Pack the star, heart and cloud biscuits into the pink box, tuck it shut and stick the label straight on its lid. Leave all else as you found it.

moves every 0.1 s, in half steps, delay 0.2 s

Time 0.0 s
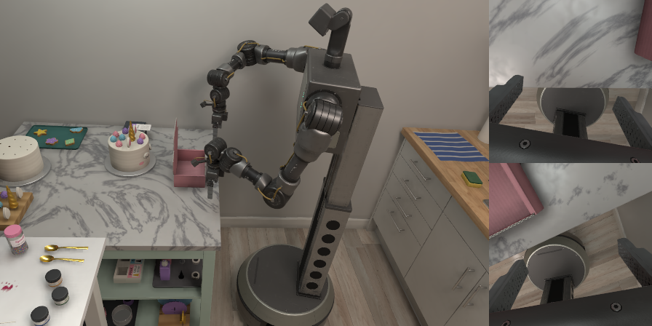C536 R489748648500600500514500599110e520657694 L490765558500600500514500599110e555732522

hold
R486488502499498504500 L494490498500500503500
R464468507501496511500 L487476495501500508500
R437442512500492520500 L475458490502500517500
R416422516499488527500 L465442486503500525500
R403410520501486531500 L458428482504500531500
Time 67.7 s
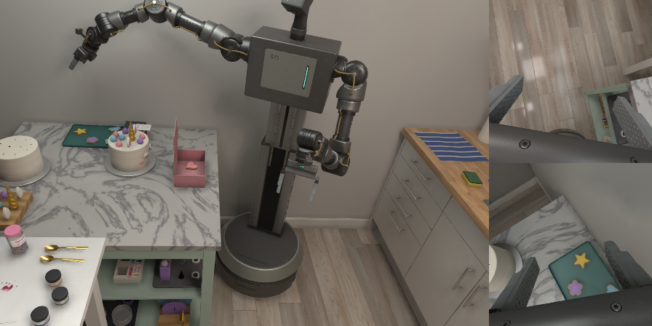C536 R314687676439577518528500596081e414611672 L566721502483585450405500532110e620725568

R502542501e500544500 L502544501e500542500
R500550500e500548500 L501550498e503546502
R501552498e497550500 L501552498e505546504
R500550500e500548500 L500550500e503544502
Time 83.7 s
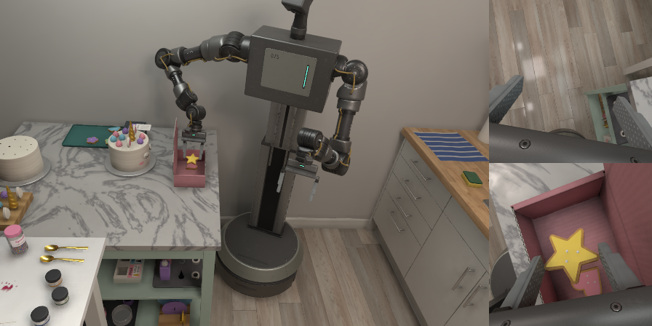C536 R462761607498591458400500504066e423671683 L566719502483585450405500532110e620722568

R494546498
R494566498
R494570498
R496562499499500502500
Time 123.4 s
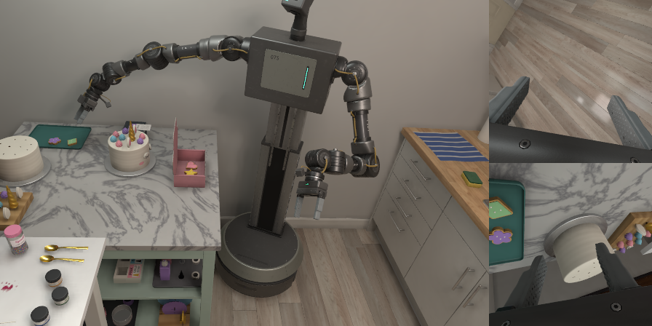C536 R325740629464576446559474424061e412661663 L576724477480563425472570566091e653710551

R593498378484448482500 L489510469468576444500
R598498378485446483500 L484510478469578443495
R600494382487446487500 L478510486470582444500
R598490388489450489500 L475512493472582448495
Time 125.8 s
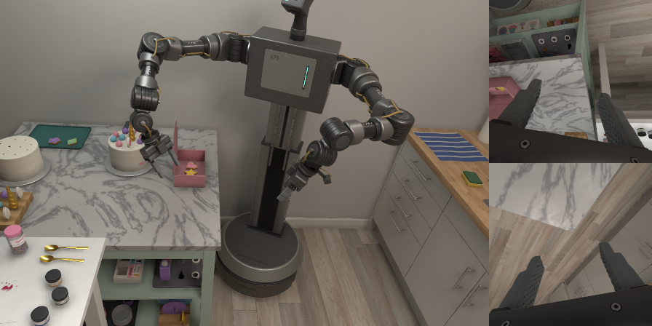C536 R457714521540591491556483581069e428623587 L552707492459590514467500406069e636641509

R581464494494462543500
R548476500496474528500
R519490502500488513500
hold
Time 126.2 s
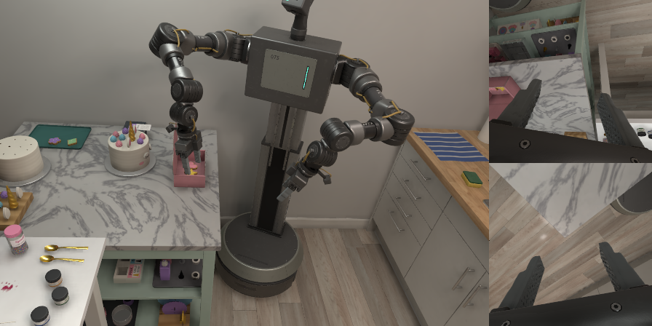C536 R474707520513599495535500594069e442611575 L553707492458590514467500405069e636641508

R496502499500500500500
hold
hold
R504498501 B500500503
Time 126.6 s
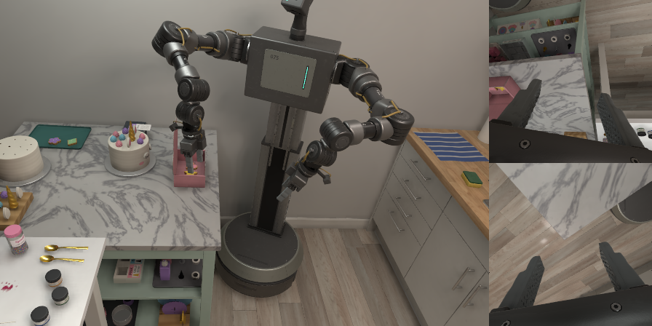C536 R474707520511599496533500594069e444610574 L552707492459590514467500405069e636641508

B500500511
B500500524
L501500498 B500500537
L506500499 B500500549
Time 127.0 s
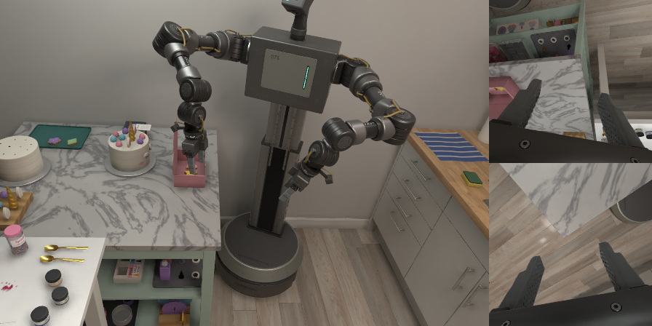C536 R478707517512599496530500595069e446610570 L556707492458590513470500405069e640641511

R507498498 L508500499 B500500559
R508498499 B500500566
B500500572
B500500576
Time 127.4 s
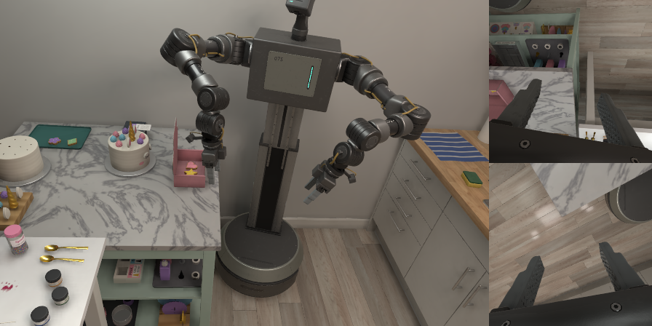C536 R500707503512599498514500599069e459610551 L582707492457590506486500401069e661641524

B500500580
B500500578
L502500501 B500500578
B500500573
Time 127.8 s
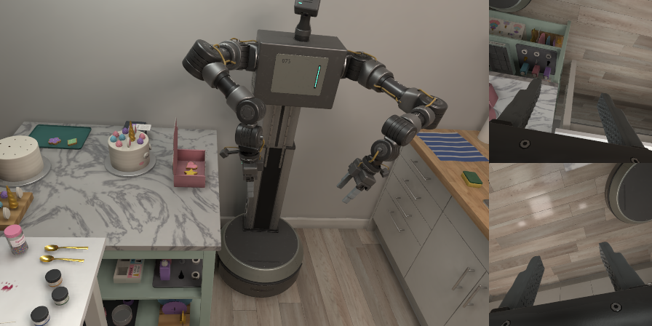C536 R533707491512599501491500600069e482610528 L615707499456590496509500400069e685641548

B500500567
B500500559
L494498501 B500500549
B500500538
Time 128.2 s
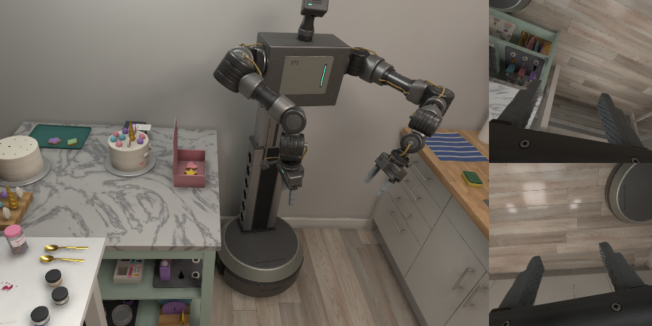C536 R563707487511599503472500596069e506610513 L643707511458590487529500404069e701641573

R496500499 B500500525
B500500513
R494500498 L495500496 B505500503
B515500499
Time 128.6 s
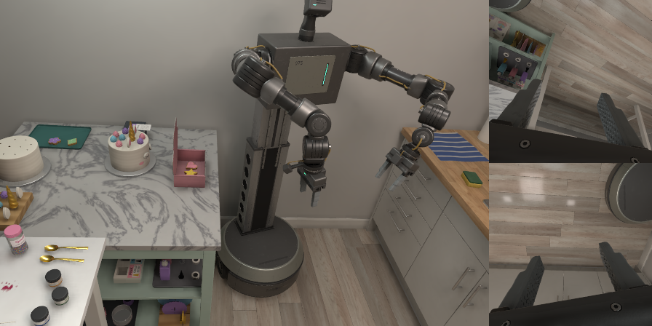C536 R576707487511599504464500593069e517610509 L653707517459590484536500407069e706641584

B528500499
L503504492 B541500499
B550500499
B556500499
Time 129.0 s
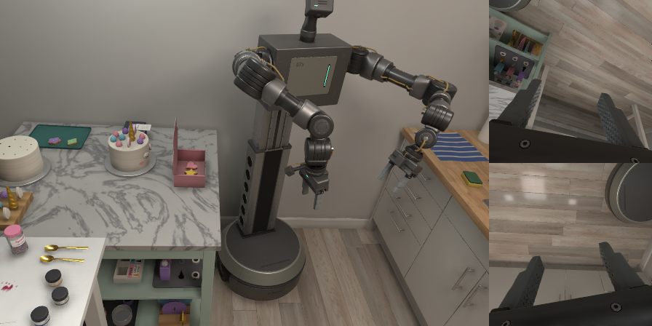C536 R578706479512599503464501593069e520610499 L655706508460590483536499407069e709641573

L502502497502500501500 B559500499
B556500499
B551500500
B542500500
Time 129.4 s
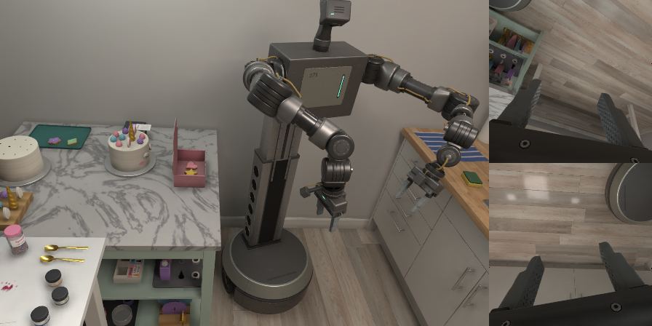C536 R587707454511599504464500593069e528610477 L664707484459590485536501407069e718641551

B531500500
R499496507 B518500500
B507500499
B500500495
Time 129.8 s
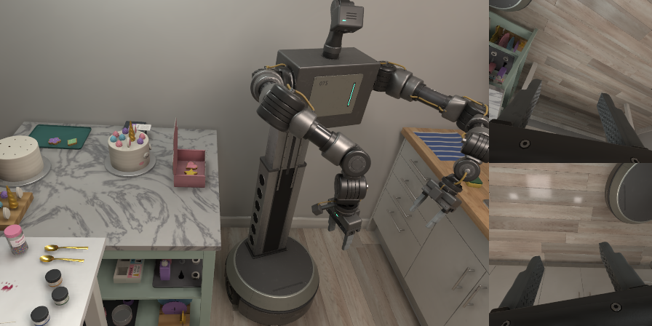C536 R592707441511599505464500593069e533610464 L670708470459590485536501407069e723641538

B498500489
B499500483
B499500477
R498504493 L499504492 B499500471
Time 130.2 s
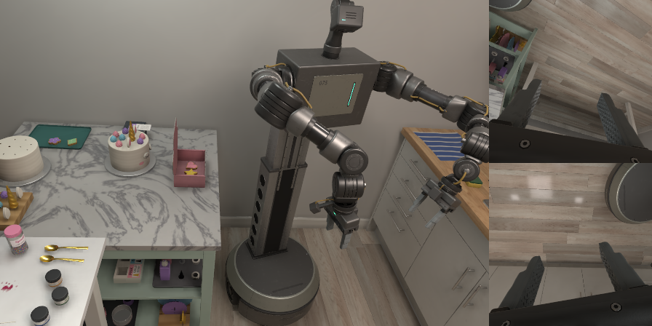C536 R588706443512599503467501594069e530610466 L666707470459590485534500406069e721641534

B499500465
L496498502 B499500459
B498500454
B498500449
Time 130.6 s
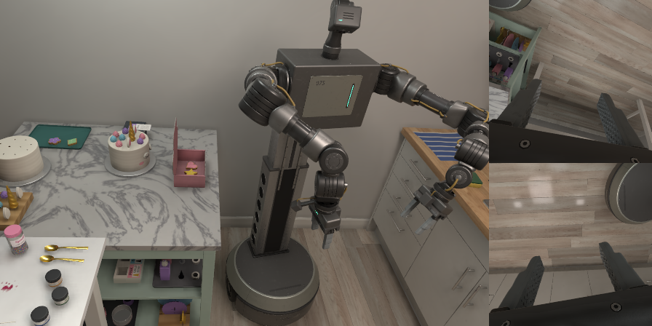C536 R573707443512599503476500597069e517610472 L653707462457590490524500403069e714641522

B498500445
B498500440
L498500499 B497500435
R497500500 B497500432
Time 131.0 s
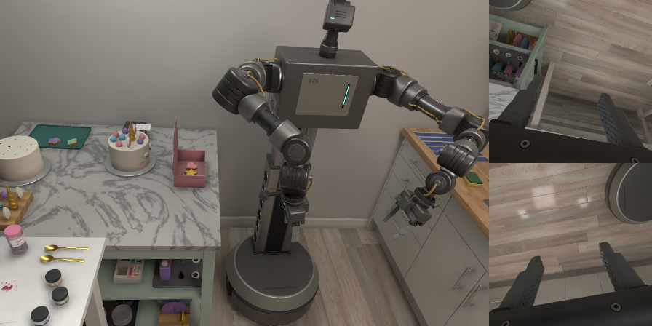C536 R544707449512599500495500600069e498610486 L627707453456590498506500400069e700641503

B497500427
R496498505 L498498503 B497500424
B497500420
L498500499500502500500 B497500420
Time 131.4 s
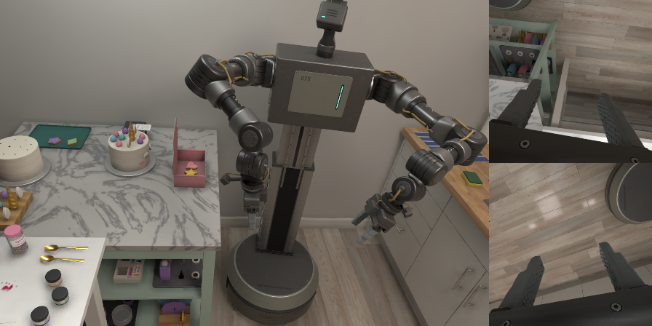C536 R517707461512599498513500599069e476610508 L599707450456590506487500401069e678641482

L500500500 B497500417
B497500414
B497500413
B496500411
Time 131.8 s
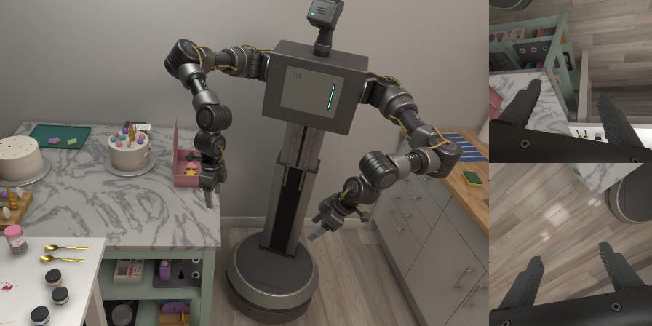C536 R487707483511599495537500593069e458610538 L563707452459590517463500407069e647641465

B496500410
B496500411
B497500411
B497500412
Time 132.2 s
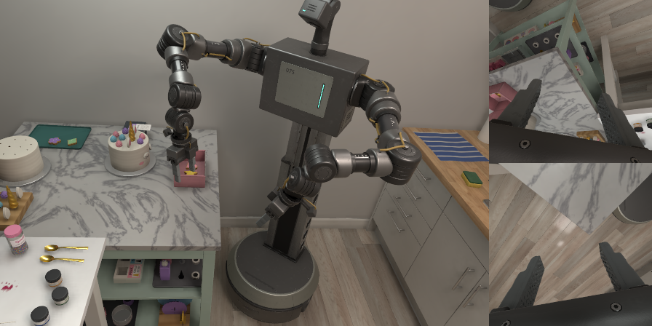C536 R461707514510599493559500580069e447610575 L527707465465590527440500420069e611641455

B497500412
B496500414
B496500416
B497500419
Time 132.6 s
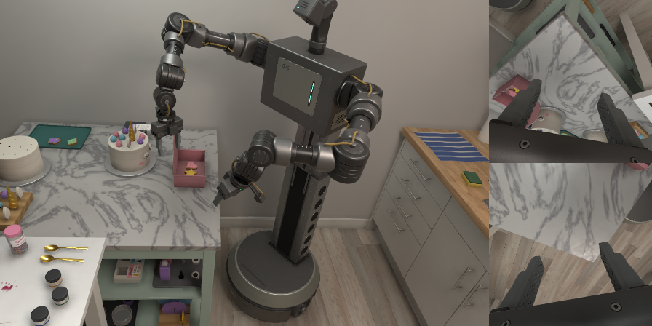C536 R444707550508599490578500563069e447610612 L495707485473590535422500438069e575641454

B497500422
B497500424
B497500428
B497500431
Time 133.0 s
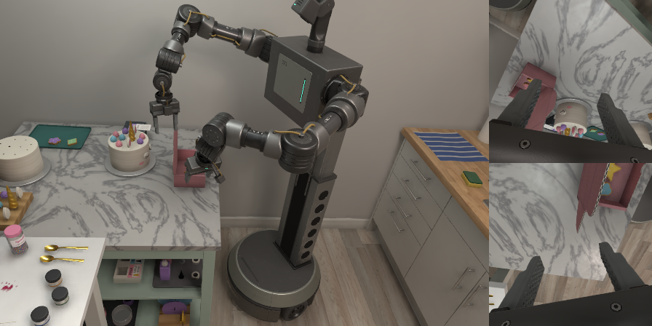C536 R437707585505599489590500543069e454610645 L472707510482590540410500457069e543641462

B497500436
B498500442
L502498497 B498500446
R501500496 L501500496 B498500451
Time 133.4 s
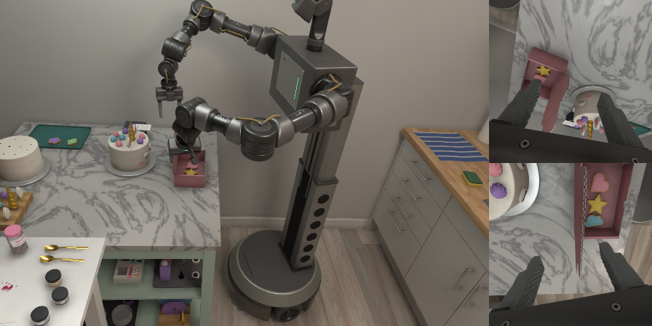C536 R437707615503599488597500525069e465610670 L458707535489590543403500475069e518641474

B498500456
B498500462
L501500498 B498500467
B499500473
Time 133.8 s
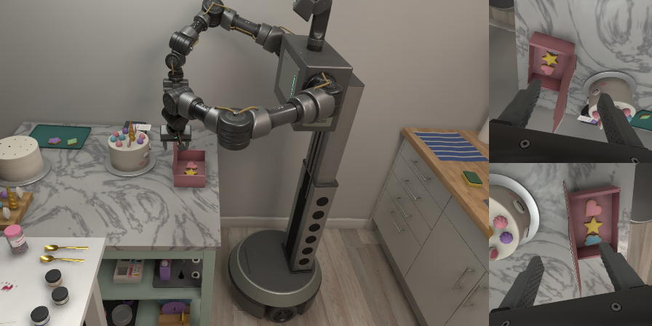C536 R441707634501599488599500512069e476610686 L451707552495590544401500488069e502641485

L502500497500498500500 B499500479
R500500497 B499500485
R499500494 L501500496 B500500491
hold
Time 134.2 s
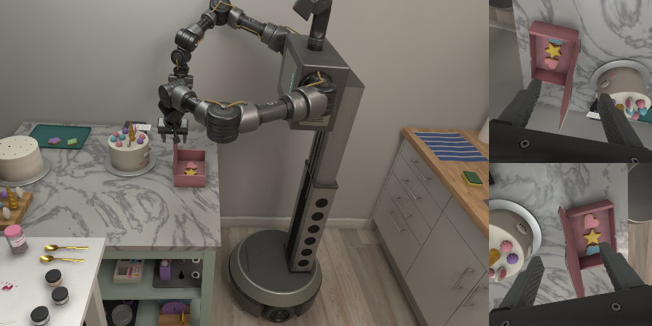C536 R444707644500599488600500506069e482610694 L448707562498590544400500494069e495641490

hold
hold
hold
hold
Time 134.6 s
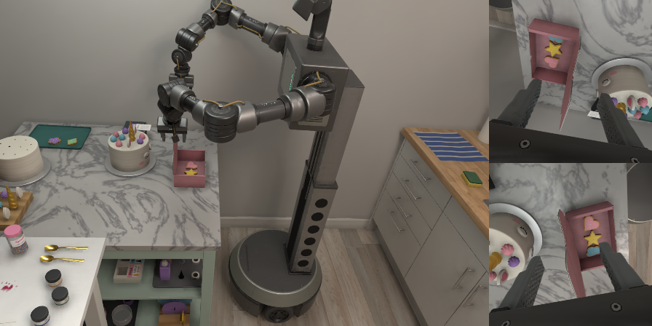C536 R444707645500599488600500505069e483610694 L448707562498590544400500495069e494641491

R495524503500500500486 L498524503500500500484
R489550504500498500466 L495552503500498500465
R484584508e483566492 L491584508
R477600510500496500500e482586491 L487600510500496500500
R481606508 L489604517
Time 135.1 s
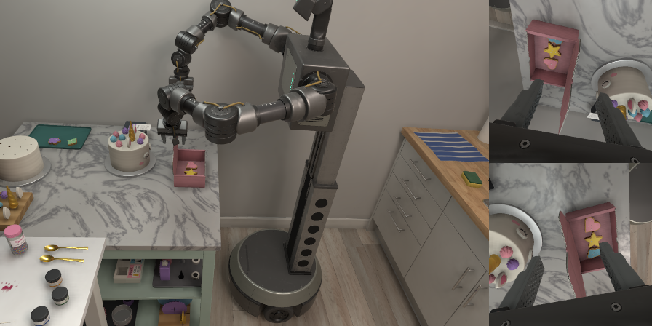C536 R443713645500599488600500506057e481617693 L448714563498590544400500494051e494646493

R486598502500498500494 L491594524499498502496
R497588498 L498582529
R501576493 L501570528
R501566493 L499560527
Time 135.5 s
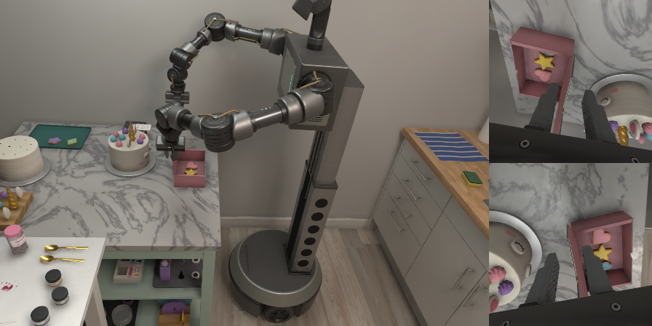C536 R439735646502599488600499508030e478633689 L445734567497590543400500492030e493657500

R501556493 L497550523
R500532497 L497528513
hold
L502498501
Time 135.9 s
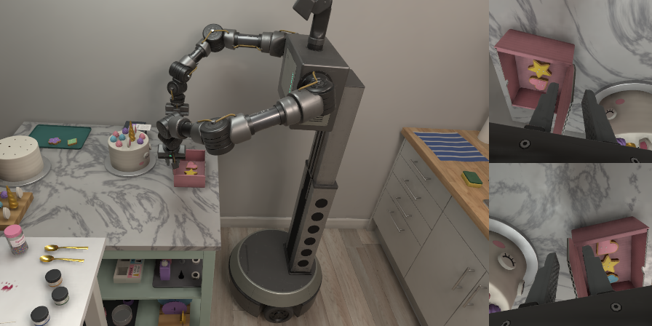C536 R439747645502599488600499508030e477642685 L445746572497590543400500492030e492663506

L503498500
R501498498
hold
R500500500500500500470 L500500500500500500470
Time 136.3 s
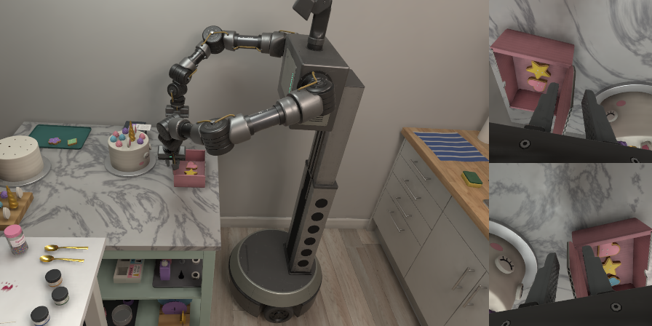C536 R439748645501599488600500508030e477642685 L445746572496590543400500492030e492663506

R500500500499500502500 L500500500
R500500500499504502500 L500500500501496498500
R507500501500522500500 L506500502501478498500
R517500501500542500500 L518500504500458500500
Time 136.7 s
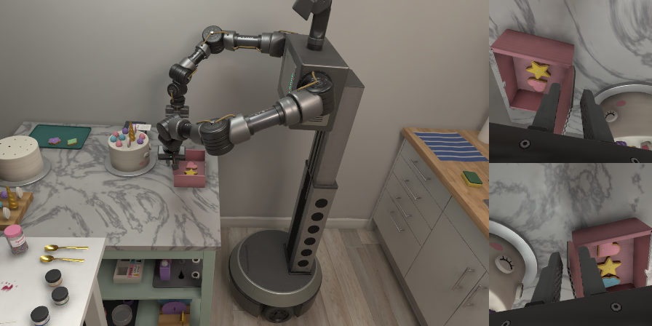C536 R439748645501599488600500508007e477642686 L445746572496590543400500492012e492663505

R525500497500560500500 L527500508502440501500
R531500493500570500500 L529500512502428501500
R531500489500578500500 L529500518500422500500
R530500485500582500500 L528500522501420498500
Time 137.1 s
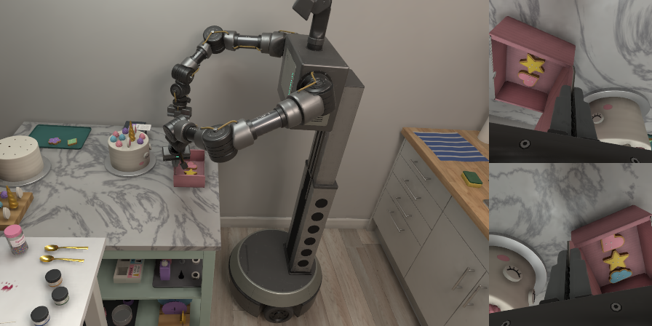C536 R443748644497599488597500476002e479644691 L448746573483590540408500461002e498669498

R526500480500580500500 L523500526500422500500
R524502479499576502500 L519502528502424501500
R526504477498570509500 L521506529503428510500
R527508478495566516500 L526510528502432517500
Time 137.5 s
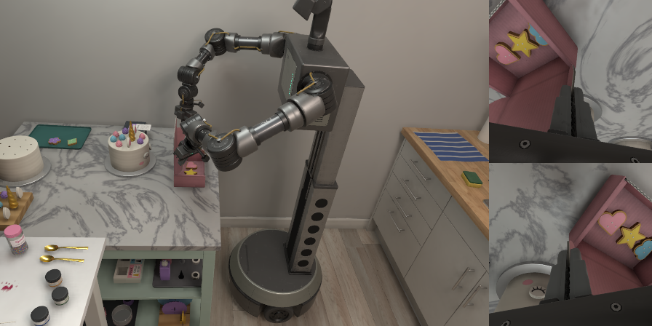C536 R448748641490599492569500428002e480648693 L454746577464590525443500418002e499676503

R528512481493558522500 L526512528503442522500
R525512481491550524500 L523514526503452525500
R521514486493538522500 L518514519503462525500
R517514488493528522500 L516516515504472524500
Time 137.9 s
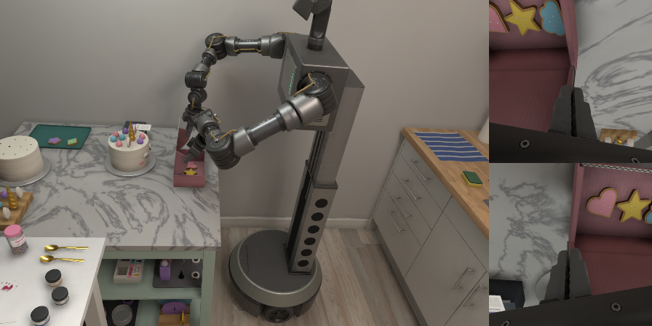C536 R454750637475597496530503405002e481655693 L458748583445583506486497401002e499685517

R516514492493518522500 L517516511503484525500
R515514497494510523500 L518516506500492526500e508514506
R514516498497504523500 L518518504499496524500e491492505
R513516500498500522524 L514518501497500523500e479478514
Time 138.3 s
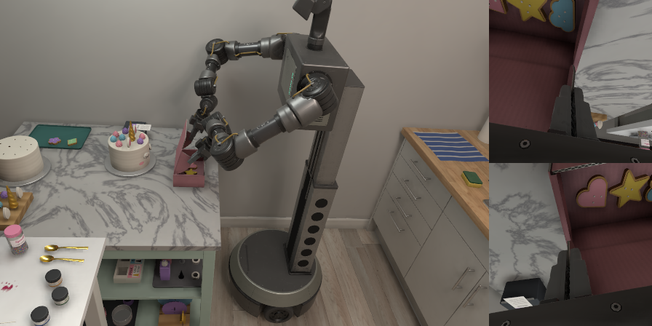C536 R457752635458591496512502401002e483661693 L462751585431572497504499400002e503692523

R507510501499500514500 L507512501499500514500e482478514
hold
L500502500500500500500
R503498500
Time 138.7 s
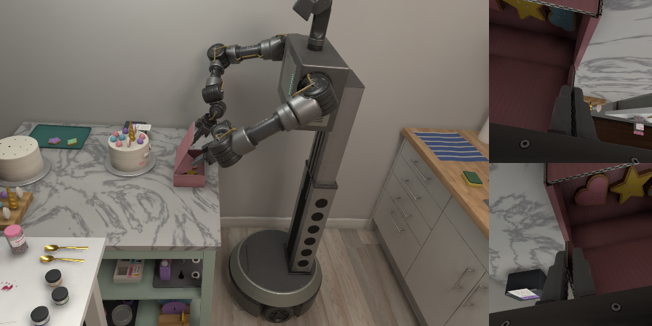C536 R459755635446584496510501401022e484665694 L464753586422563495505499400002e500689525

R513480510
R523458523501502498506e494474511
R525444533497516495500e489460501
R523438536493534492510e476442481
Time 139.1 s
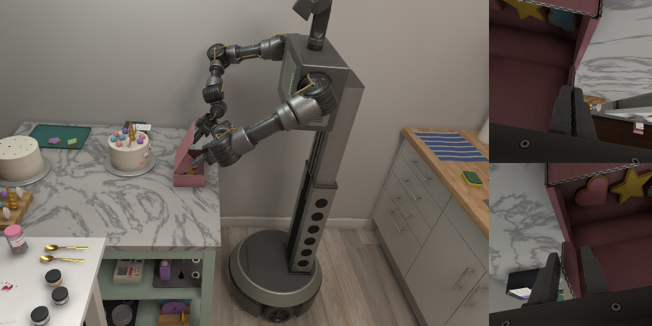C536 R461752636447585496511502401032e484663695 L464753585422563496505499400002e500689525

R511444534490550490500e471418457
R499452530491558488508e468400444
R495458529491562485500e477396449
R495458529490566484500e487400462
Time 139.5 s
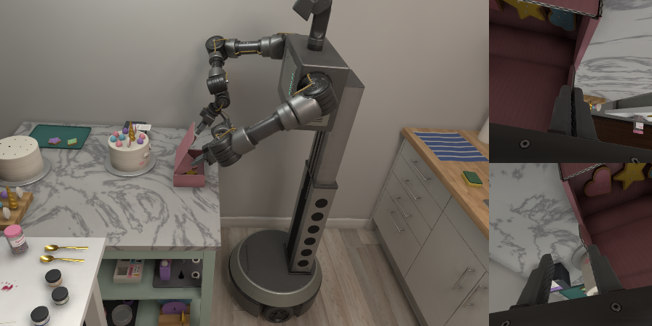C536 R465741643451587503485496401049e479648690 L464753586422562495505498400002e500689525

R496460528490566484500e493422479
R494462521488564486500e502444501
R483464502485562483500e504466511 Le501500498
R471464482482560481500e503462502
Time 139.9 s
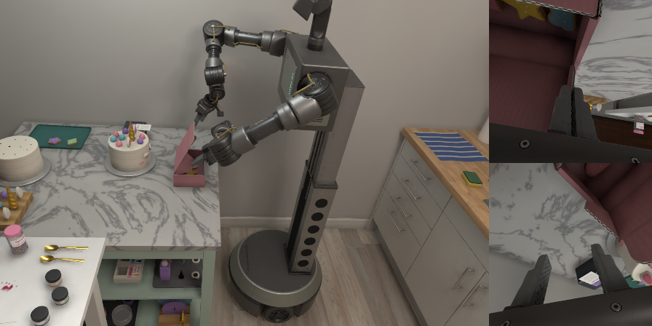C536 R464732649465592516443492418050e477632685 L464753586422562495505498400002e500690525

R463468466479560481500e500464490
R457470454478558483500e500476484
R454470451478558483500e499490489 L500500500
R455470450478556483500
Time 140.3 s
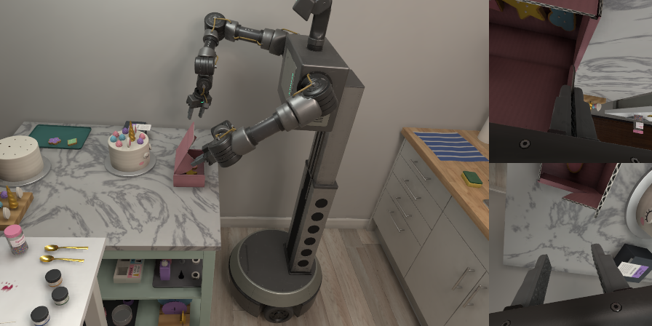C536 R458725645484598514413493451050e477625685 L464753586422562495505498400002e500689525

R466480446481546485500
R477494442484536488500
R492506445492520494500
R503512451
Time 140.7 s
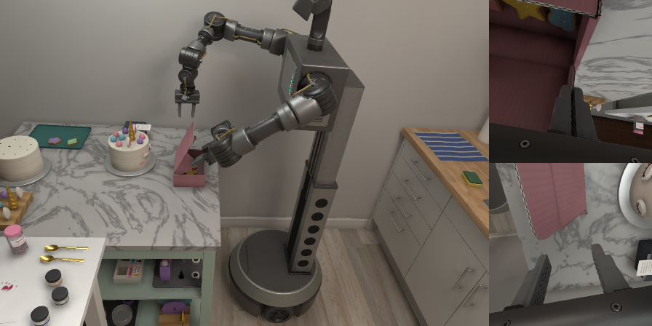C536 R450721634499600503401499486050e477627680 L464753586422563495505498400002e500689525

R507516455
R509518459
R512518461
R517516465
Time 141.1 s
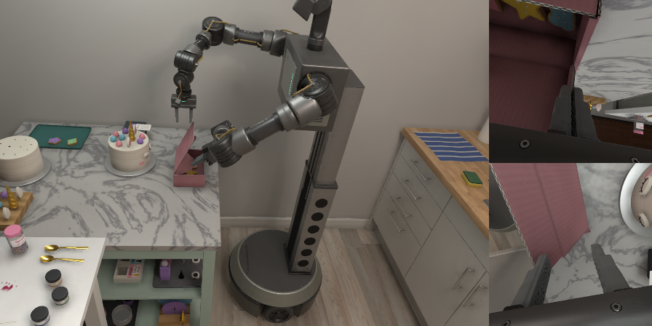C536 R450723624501600501400501492050e475630672 L464753586422563495505498400002e500689525

R526516470
R534520479
R536526490
R532534497e500518503
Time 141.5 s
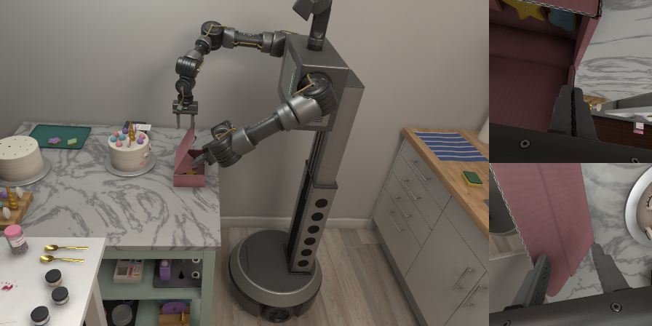C536 R454726617500600501400500492050e475633667 L464754586422562496505499400002e500689525

R527542501
R520548500
R508548499
R500544500
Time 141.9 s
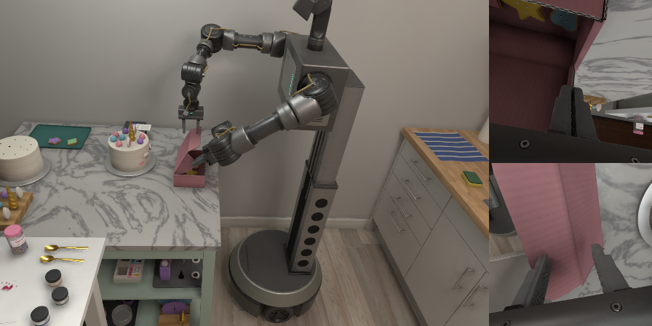C536 R460733616500600501400500492050e475637668 L464754585422562496505499400002e500688525

R497530500
hold
R502500501
R504490501
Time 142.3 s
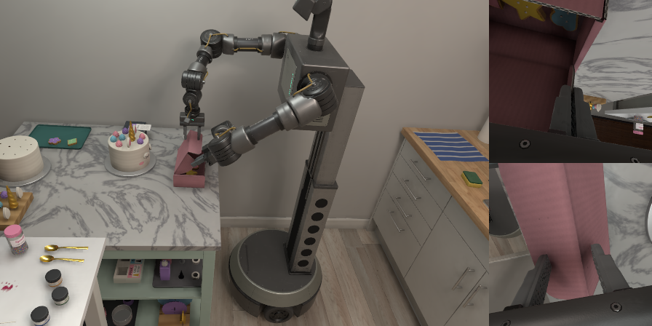C536 R460740616501600501400501492050e475641667 L464754585422562496505499400002e500688525

R503484500
R502482501
hold
hold
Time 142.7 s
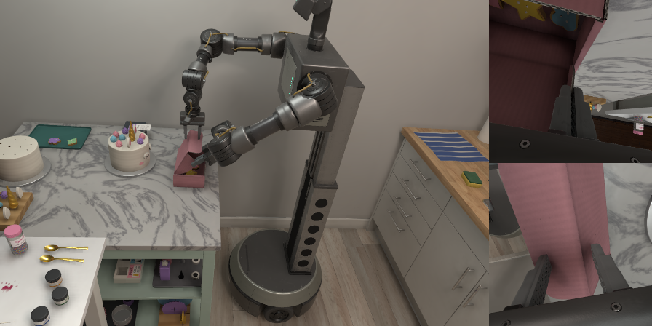C536 R461737616500600501400500492050e475639668 L464753585422563496505499400002e500688525

R499500502
hold
hold
L500500500500500500524
hold
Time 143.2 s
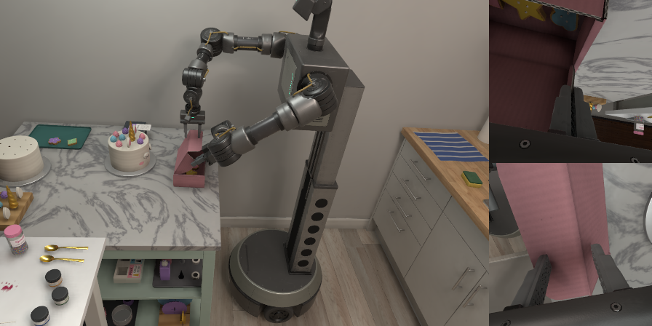C536 R461736616500600501400501492050e475639668 L464753586422563496504499400002e500688525

hold
hold
hold
hold
